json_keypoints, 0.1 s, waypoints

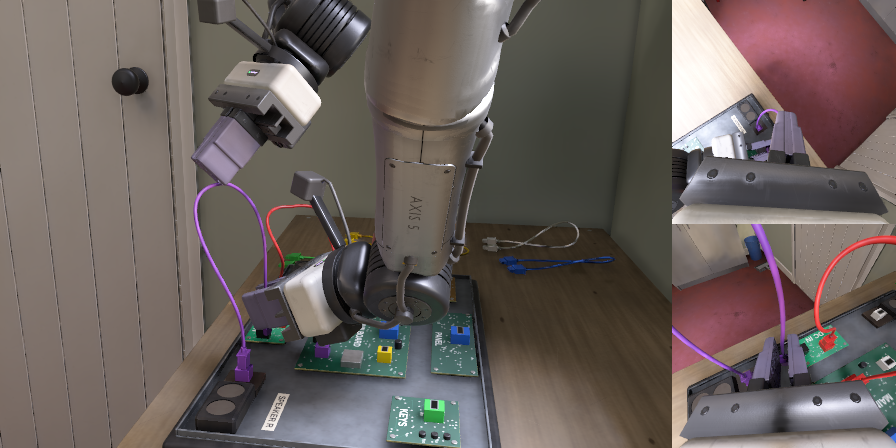R -111 14 84, -23 89 -40, 96 28 8, 13. L -152 31 233, -71 7 -70, 10 99 0, 0. Base. Camera -476 -478 344, 66 70 -27, 73 -68 1
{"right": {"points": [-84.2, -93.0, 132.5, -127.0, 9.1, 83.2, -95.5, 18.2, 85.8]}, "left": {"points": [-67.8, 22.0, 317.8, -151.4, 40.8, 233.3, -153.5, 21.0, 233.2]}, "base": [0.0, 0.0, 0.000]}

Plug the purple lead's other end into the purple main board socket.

{"right": {"points": [-25.3, -118.3, 132.5, -85.6, -25.9, 84.2, -68.0, -16.4, 84.4]}, "left": {"points": [-71.3, 25.0, 274.9, -156.3, 44.0, 191.7, -158.4, 23.7, 191.7]}, "base": [0.1, 0.4, -0.001]}
